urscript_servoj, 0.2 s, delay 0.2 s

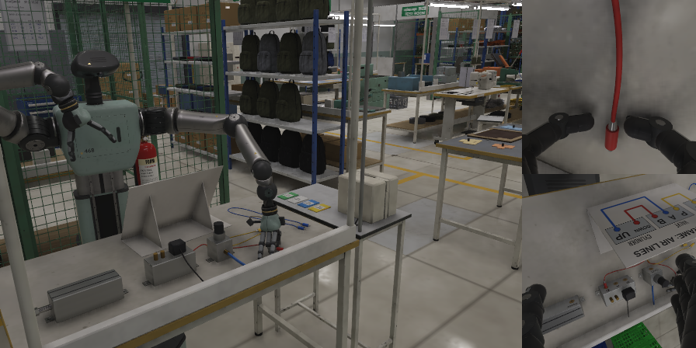R joints 138 47 -83 139 -61 48 118, 288 -62 420, 0 35 -94, 0 94 35, 126, tips 0 -75 145, 23 74 147, 0 74 147, -23 74 147. L joints 90 53 -120 68 -54 6 60, 604 494 1, 15 4 -99, -64 76 -7, 26, tips 0 23 128, 23 -102 129, 0 -21 131, -23 -103 129. Torso joints 738. Base. Camera 1862 -260 754, -84 47 -29, 49 87 -2
servoj([2.4097, 0.8163, -1.4474, 2.4343, -1.0604, 0.8295, 2.0596]) # right
rq_move(0) # right
set_thumb([0.000, -0.075, 0.145]) # right
set_index([0.023, 0.074, 0.147]) # right
set_middle([0.000, 0.074, 0.147]) # right
set_ring([-0.023, 0.074, 0.147]) # right
servoj([1.5653, 0.9213, -2.1015, 1.1839, -0.9340, 0.1036, 1.0389]) # left
rq_move(202) # left
set_thumb([0.000, 0.023, 0.128]) # left
set_index([0.023, -0.102, 0.129]) # left
set_middle([0.000, -0.021, 0.131]) # left
set_ring([-0.023, -0.103, 0.129]) # left
set_torso([0.738])
set_base([0.000, 0.000, 0.0000])

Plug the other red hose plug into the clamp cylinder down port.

servoj([2.4102, 0.8146, -1.4474, 2.4328, -1.0605, 0.8298, 2.0596]) # right
servoj([1.5568, 0.9145, -2.0994, 1.1615, -0.9260, 0.1141, 1.0293]) # left
rq_move(201) # left
set_thumb([0.000, 0.024, 0.131]) # left
set_index([0.023, -0.103, 0.129]) # left
